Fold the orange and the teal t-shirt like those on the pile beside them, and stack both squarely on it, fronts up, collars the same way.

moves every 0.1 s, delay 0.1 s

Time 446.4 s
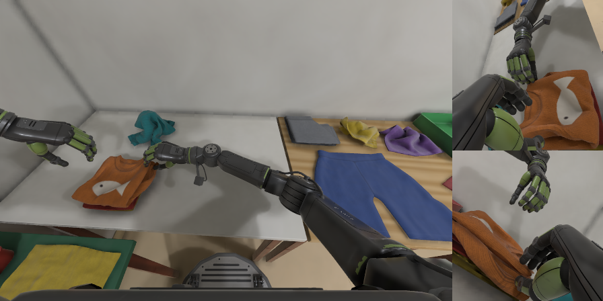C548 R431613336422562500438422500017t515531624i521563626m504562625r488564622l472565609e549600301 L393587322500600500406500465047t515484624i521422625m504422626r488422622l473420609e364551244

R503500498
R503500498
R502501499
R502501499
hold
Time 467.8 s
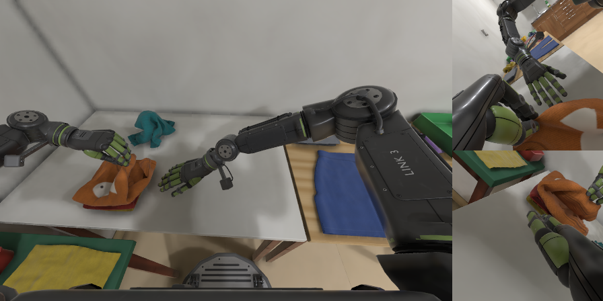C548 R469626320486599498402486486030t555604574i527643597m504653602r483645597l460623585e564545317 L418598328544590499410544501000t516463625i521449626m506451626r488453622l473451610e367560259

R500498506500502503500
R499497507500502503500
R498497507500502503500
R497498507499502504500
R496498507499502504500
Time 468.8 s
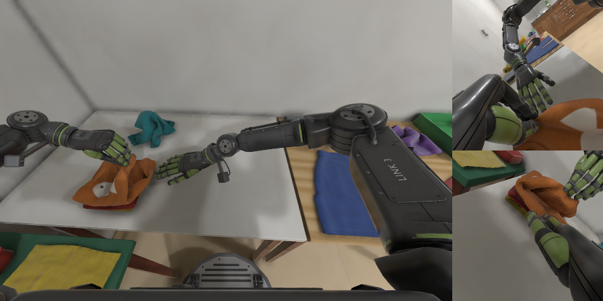C548 R463624328475597498403475494030t555604574i527643597m504653602r483645597l460623585e567554316 L418598328544590499410544501000t516463625i521449626m506451626r488453622l473451610e367560259

R488498502500503503500
R487498501501503503500
R487498500
R488497500500501501500e484496502
R488497499500501500500e486493501
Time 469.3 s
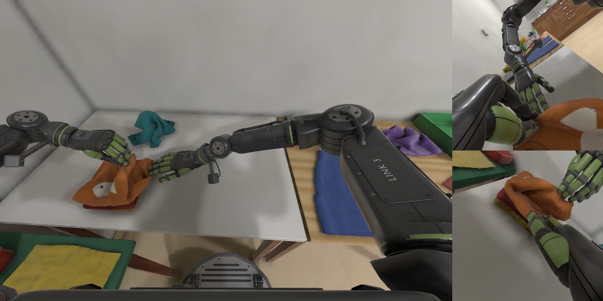C548 R456624329471596499404471498030t555604574i527643597m504653602r483645597l460623585e562555317 L418598328544590499410544501000t516463625i521449626m506451626r488453622l473451610e367560259

R488498499500501500500e485497501
R488498499
R489499499500501500500
R489498500
R490500500
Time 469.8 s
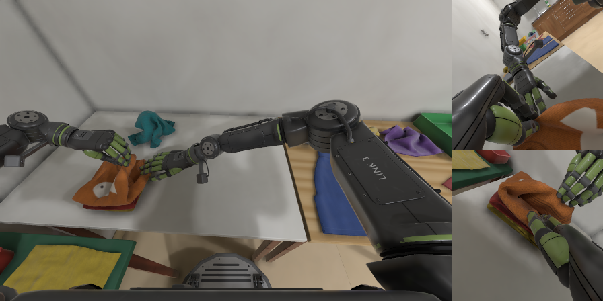C548 R449623329471596499404471500030t555604574i527643597m504653602r483645597l460623585e554553317 L418598328543590499410544501000t516463625i521449626m506451626r488453622l473451610e367560259

R491501499
R492500499
R493500499
R494500500
R497500499
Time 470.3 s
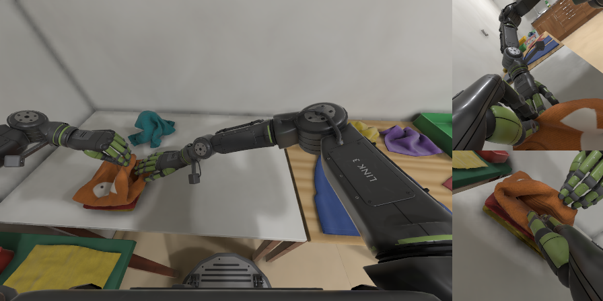C548 R444624329471596499404471500030t555604574i527643597m504653602r483645597l460623585e549555317 L419598328544590499410544501000t516463625i521449626m506451626r488453622l473451610e367560259

hold
R501499499
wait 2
R499500500500500501500
R498502500500500503500
R497503499500500504500
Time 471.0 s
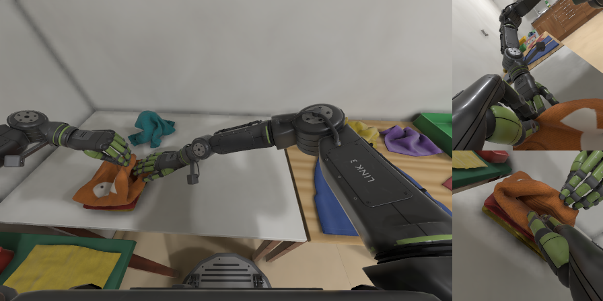C548 R443625329470596500404470500030t555604574i527643597m504653602r483645597l460623585e548556317 L419598328544590499410544501000t516463625i521449626m506451626r488453622l473451610e367560259

R495503500501500503500
R494502501501500502500
R494500501500500502500
R494500502
R494499503
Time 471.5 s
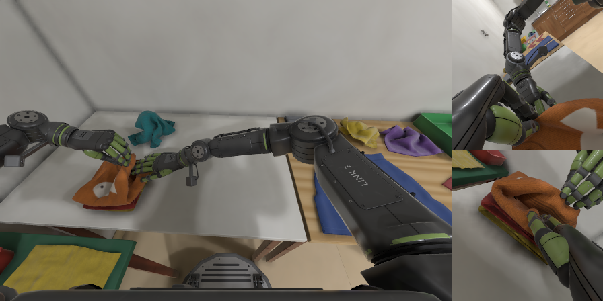C548 R439626330465594500406465500030t555604574i527643597m504653602r483645597l460623585e548562317 L419598328544590499410544501000t516463625i521449626m506451626r488453622l473451610e367560259

R497499505
R499498509
R500498512e499513497 L505501499500500501500
R501499513500501500500e498515497 L509503500500500502500
R502499514e497514497 L511504500500500503500
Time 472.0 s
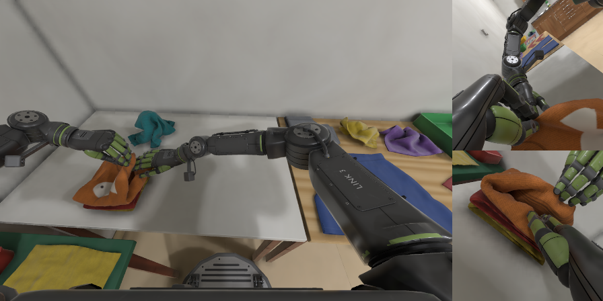C548 R437626334465594500406465500030t555604574i527643597m504653602r483645597l460623585e546567316 L419598328543590499410543501000t516463625i521449626m506451626r488453622l473451610e367560259

R502498515e496514496 L511504500501500504500
R502498516e494514495 L510505500501500504500
R503498518e493510496 L510504500500500504500
R504498518500500499500e492507496 L509504499500500505500
R505497518e491503497 L508504499500499506500
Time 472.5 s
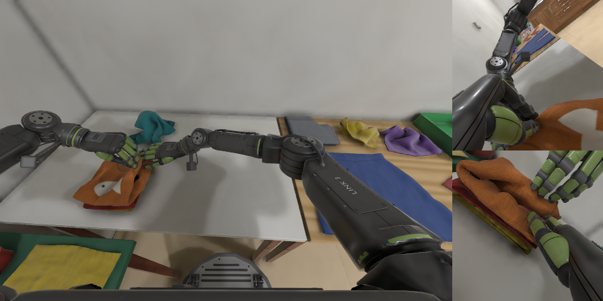C548 R438626344465594500406465500030t555604574i527643597m504653602r483645597l460623585e544574314 L424601329537593499407537501000t516463625i521449626m506451626r488453622l473451610e368561261

R506495519 L507503499500499507500
R508494520 L506504499501500507500
R510494519500500499500 L506504499501500507500
R512493518 L505504499500500507500
R513492512501501499500 L504504499500500507500
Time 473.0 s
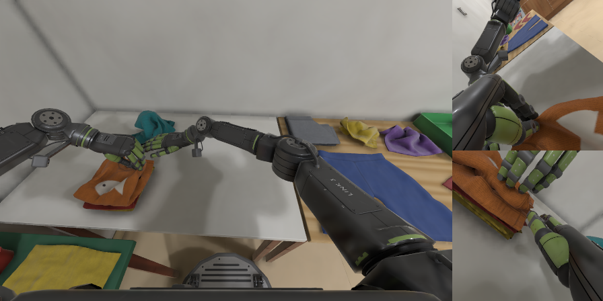C548 R441624355467594499406467500030t555604574i527643597m504653602r483645597l460623585e540575313 L427604328525597500403525501000t516463625i521449626m506451626r488453622l473451610e368561262

R514492505501501498500 L503504499500500507500
R515492501 L503504498500500506500
R516492500500500499500 L502504498500500506500
R517492499 L502504499500500506500
R517492499500500499500 L503504499500500506500
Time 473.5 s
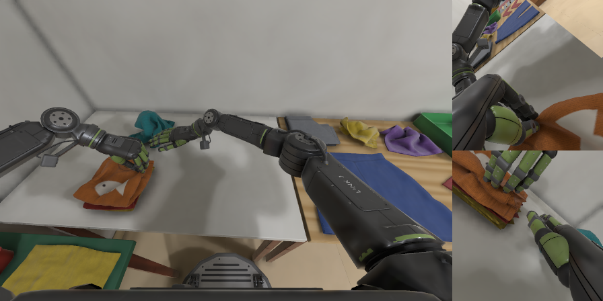C548 R449620359469595500405469501030t555604574i527643597m504653602r483645597l460623585e545572314 L427608328512599500401512500000t516463625i521449626m506451626r488453622l473451610e369561264

R517493499e514491504 L503505499500500506500
R517494499e514493503 L502504499500500505500
R516494499500500499500 L501503499500500504500
R514494499 L501503499500500504500
R509496499
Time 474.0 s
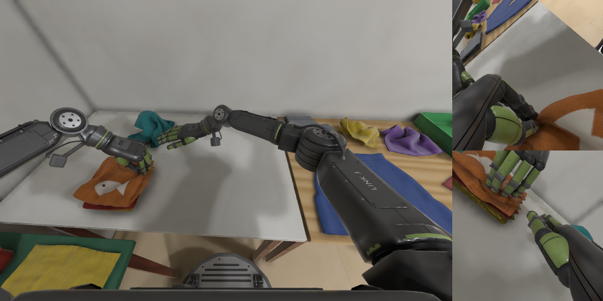C548 R458617358470596501404470501030t555604574i527643597m504653602r483645597l460623585e555569316 L428610328503600500400503500000t516463625i521449626m506451626r488453622l473451610e369561266

hold
hold
hold
hold
L500499499t504465483i498520491m498510494r500498500l499498500
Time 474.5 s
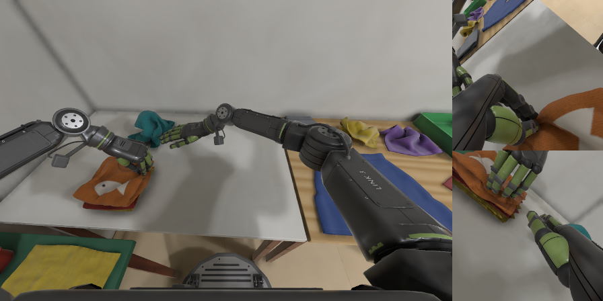C548 R460616359471596500404471501030t555604574i527643597m504653602r483645597l460623585e557568316 L428611328501600500400501501000t516463625i521449626m506451626r488453622l473451610e370562266

L499498499t501484492i499503498m498498497r499490501l498491501
L498498499t500506499i500488501m499486500r499480500l498483501
L498498499t500515500i500483500m501480501r500483500l500483500
L498498499t500519501i500482499m501484500r501490499
Lt500513501i500488499m500489500r501493500l501494499
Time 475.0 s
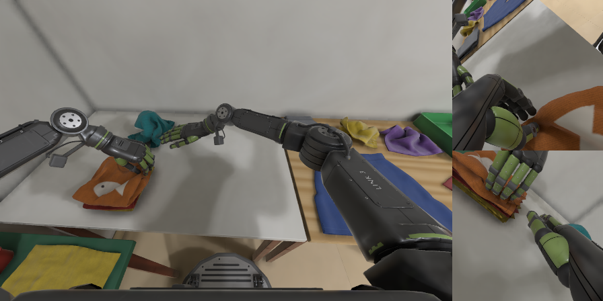C548 R460616358471596500404471501030t555604574i527643597m504653602r483645597l460623585e557568316 L426611328501600500400501501017t515469624i521437626m504437625r487435622l471434610e369561266

L499498499t500504500i500496499m500495500r500495500l501495499
L498498499
L498498499
L498497499
L498493498l500499500
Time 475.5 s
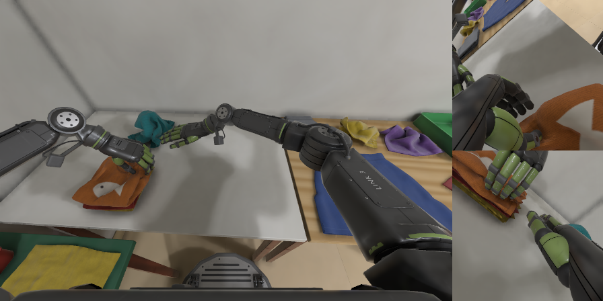C548 R460616358471596500404471501030t555604574i527643597m504653602r483645597l460623585e557568316 L425610328500600500400500501032t515476624i521430625m504430625r487429622l472428609e369561265

L498488497
L497485497
L495484496
L492485496500499500500
L489486494500498499500
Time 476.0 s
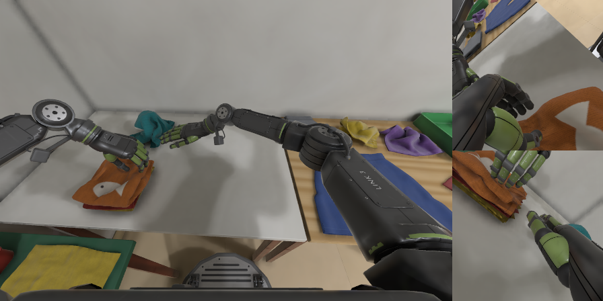C548 R460616358471596500404471501030t555604574i527643597m504653602r483645597l460623585e557568316 L422604327501600500400501500032t515476624i521430625m504430625r487429622l472427609e368559263

L486486493500497499500
L483487492500497499500
L482488492500497499500
L481490492500497499500
L481492491500496498500
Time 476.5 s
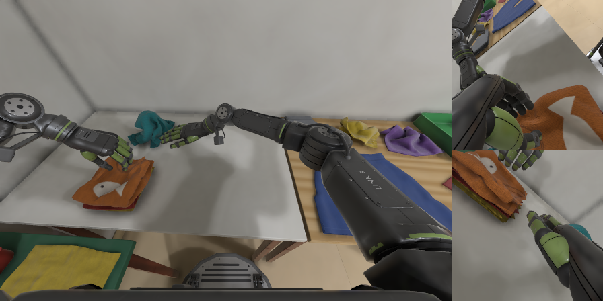C548 R460616359471596500404471501030t555604574i527643597m504653602r483645597l460623585e557568316 L413597324503600500400503495032t515476624i521430625m504430625r487429622l472427609e366556256

L482494490500496498500
L483495490501497499500
L484495490500497499500
L485496490500496499500
L486497491500497498500
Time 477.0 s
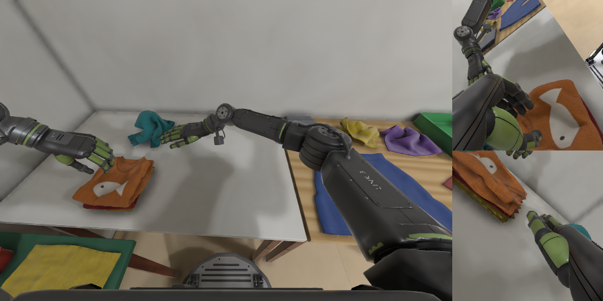C548 R460616359471596500404471501030t555604574i527643597m504653602r483645597l460623585e557568316 L403595319506600501401506488032t515476624i521430625m504430625r487429622l472427609e365552247

L487498491500498499500
L489498492500498499500
hold
L500499498500499500500
L501499499
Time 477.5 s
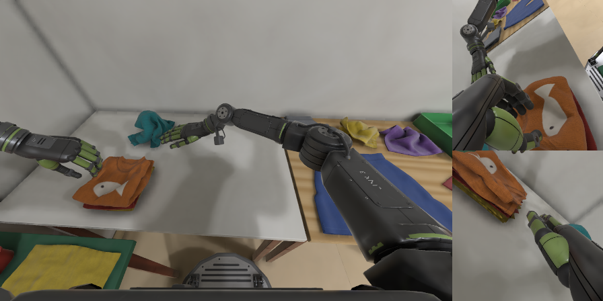C548 R460616359471596500404471501030t555604574i527643597m504653602r483645597l460623585e557568316 L398594316508600501402508484032t515476624i521430625m504430625r487429622l472427609e364550241

hold
hold
L499501496500501500500
L497503494500502501500
L496504493500503501500
L496505492500504501500
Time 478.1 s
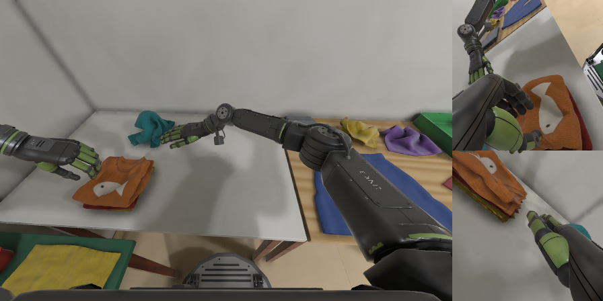C548 R460616359471596500404471501030t555604574i527643597m504653602r483645597l460623585e557568316 L397596314507600501401507486032t515476624i521430625m504430625r487429622l472427609e364549240

L496506492500504501500
L496507492500504501500
L497509492500504502500
L498510492500504502500
L500510493500504501500
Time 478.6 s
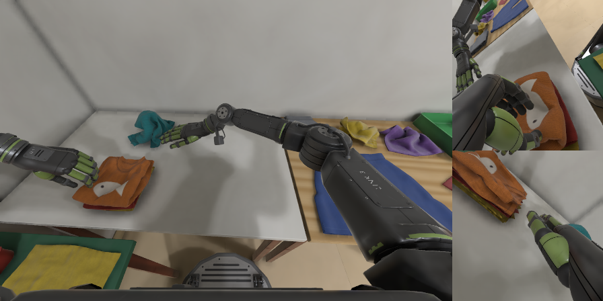C548 R460616359471596500404471501030t555604574i527643597m504653602r483645597l460623585e557568316 L394600310505600500400505494032t515476624i521430625m504430625r487429622l472427609e364549239

L500510493500504501500
L500511494500504502500
L501511495500504502500
L501510497
L501509498500500502500
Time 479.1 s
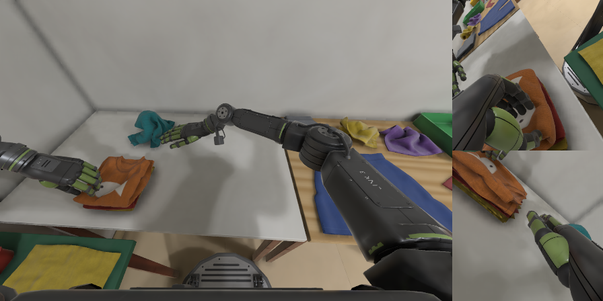C548 R460616359471596500404471501030t555604574i527643597m504653602r483645597l460623585e557568316 L394607307503600500400503501032t515476624i521430625m504430625r487429622l472427609e364549238

L500508498500500502500
L501507498500500502500
L501504499
hold
hold
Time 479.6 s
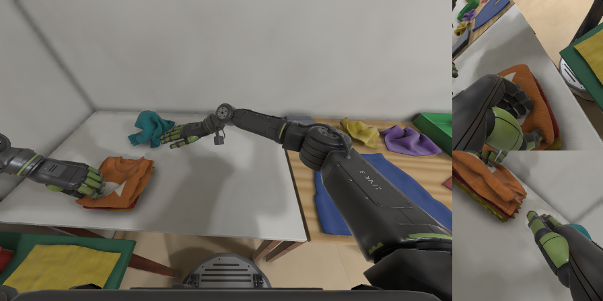C548 R460616359471596500404471501030t555604574i527643597m504653602r483645597l460623585e557568316 L393611307500600500400500501032t515476624i521430625m504430625r487429622l472427609e364549239

R503498501500502500500 L501491499t500507500i500494500m500493500r500494500l500493500
R505498503500505500500 L501484499500499500500i500493500r500493500
R506498505500507499500 L501482500
R506498505500508499500 L501482501501498500500
R505498506500508499500 L500483502500495499500
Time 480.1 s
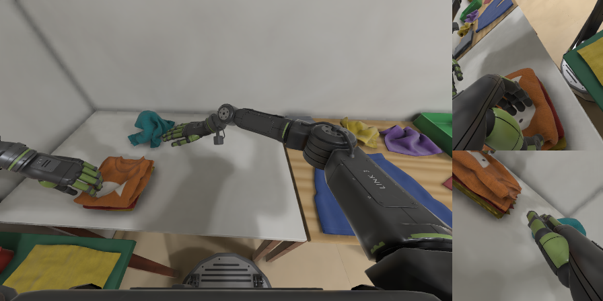C548 R462616361472596502404472509030t555604574i527643597m504653602r483645597l460623585e559567316 L393605307500600500400500500045t515483624i521423625m504423625r487423622l472421609e364548238

R504499506500508499500 L500484504500493499500
R504500506500509499500 L499484508500491499500
R503499507500510499500 L499484512500490499500
R501499507500510499500 L499484515501490498500
R500500506500510499500 L498485517501489498500
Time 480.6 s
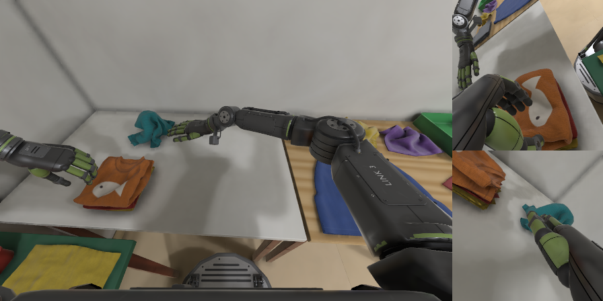C548 R463617365475597507407474525030t555604574i527643597m504653602r483645597l460623585e561563317 L393597312502600500401502484045t515483624i521423625m504423625r487422622l472421609e364548238

R498500506499510498500e491482502 L498487519500488499500
R496500507499511498500e486479502 L499490519500488499500
R494500507499511498500e481479502 L500493519501488499500
R492501506499511498500 L500495518501488499500
R491502506499511498500 L502497516501488499500
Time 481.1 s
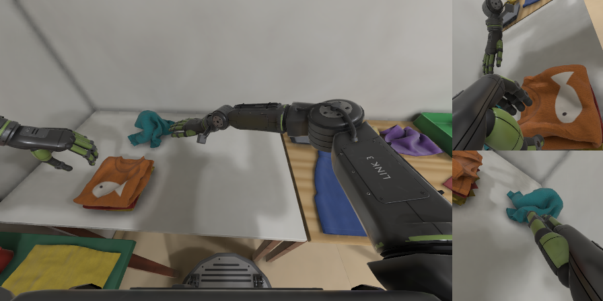C548 R461618369480598509413478544030t555604574i527643597m504653602r483645597l460623585e555553317 L392592323505600502408505462045t515483624i521423625m504423625r487422622l472421609e364550242

R489502507499511498500e473488498 L502497516501488499500
R488503507499511498500e472496498 L503497516501488499500
R488505507499511498500e474502497 L503497516501488500500
R487505506499511498500e475506496 L504497515501489500500
R486505505499510498500e476512496 L505497515501489499500
